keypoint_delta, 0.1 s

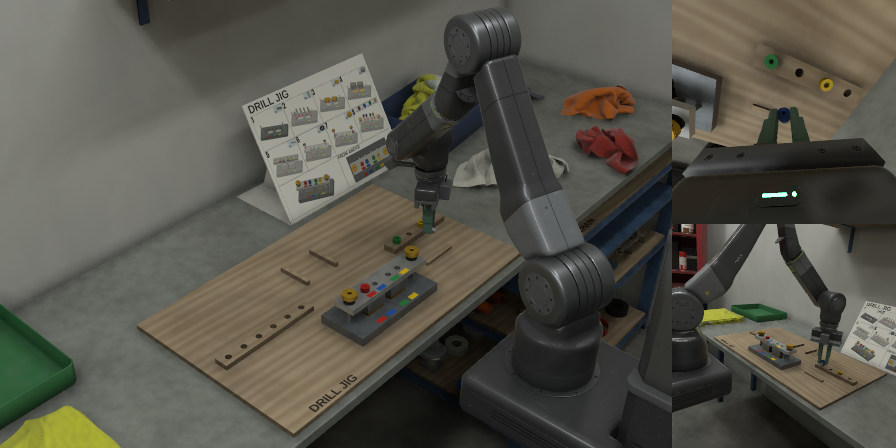R 204 1086 1647, 3 100 -1, 26 0 97, 17. Base. Camera 1163, 0 55 84, 100 0 0

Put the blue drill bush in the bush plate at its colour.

R521499503468499520453499489 B500500500
